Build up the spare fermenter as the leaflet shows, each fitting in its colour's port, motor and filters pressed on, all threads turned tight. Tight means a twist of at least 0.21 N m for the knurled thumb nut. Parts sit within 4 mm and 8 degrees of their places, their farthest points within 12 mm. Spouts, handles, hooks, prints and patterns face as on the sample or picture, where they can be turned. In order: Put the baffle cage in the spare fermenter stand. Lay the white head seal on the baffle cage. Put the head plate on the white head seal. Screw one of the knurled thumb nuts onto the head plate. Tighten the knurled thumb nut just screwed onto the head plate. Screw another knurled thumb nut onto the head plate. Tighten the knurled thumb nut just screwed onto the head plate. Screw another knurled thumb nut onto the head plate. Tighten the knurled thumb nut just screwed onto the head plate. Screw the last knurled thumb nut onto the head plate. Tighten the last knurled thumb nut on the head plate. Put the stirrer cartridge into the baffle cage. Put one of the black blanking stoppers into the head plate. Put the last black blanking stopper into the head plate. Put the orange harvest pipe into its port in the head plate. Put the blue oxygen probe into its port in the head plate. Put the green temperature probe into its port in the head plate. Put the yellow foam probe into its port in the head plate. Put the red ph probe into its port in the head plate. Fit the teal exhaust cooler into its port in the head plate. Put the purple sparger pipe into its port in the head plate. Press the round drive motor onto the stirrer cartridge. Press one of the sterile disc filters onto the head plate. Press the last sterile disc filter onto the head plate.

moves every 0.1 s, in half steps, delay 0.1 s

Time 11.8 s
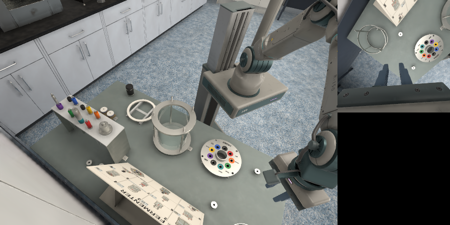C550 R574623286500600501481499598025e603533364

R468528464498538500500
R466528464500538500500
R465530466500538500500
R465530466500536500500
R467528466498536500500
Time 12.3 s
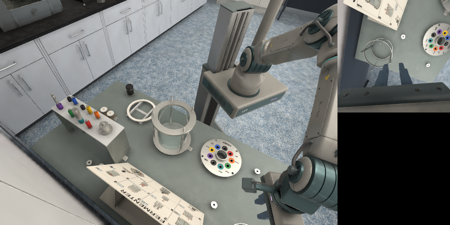C550 R566630277500600501516499599025e600543354

R466528464498538500500
R466530464500538500500
R467534466500536500500
R471540471500534500500
R482546480498522500500
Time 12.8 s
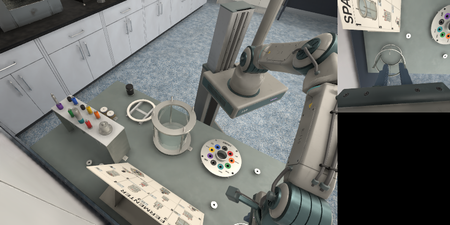C550 R557639268501600501547499588025e596555344

R491548491
R498530498500502502500
R500510500
hold
hold
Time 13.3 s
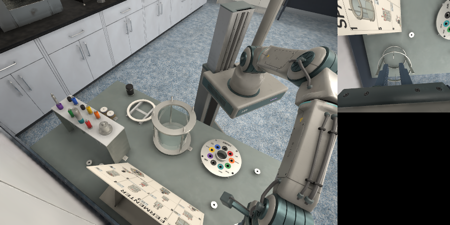C550 R555646266500600500554500584025e594562340

R500520498500502500500
R502538496500504500500
R502552498
R502552500
R502552500
